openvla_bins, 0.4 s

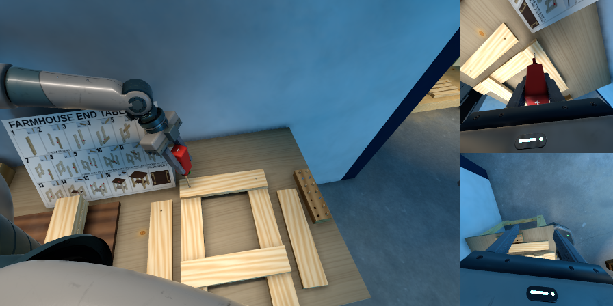R 513 106 458, 1 60 80, -12 79 -60, 94. L -146 35 718, 29 65 70, 32 -76 57, 42. Base. Head 19 53. Camera 801, 0 -60 -80

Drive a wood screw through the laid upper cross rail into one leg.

128 128 128 128 128 128 186 128 128 129 128 128 128 63 128 128 128 128 128
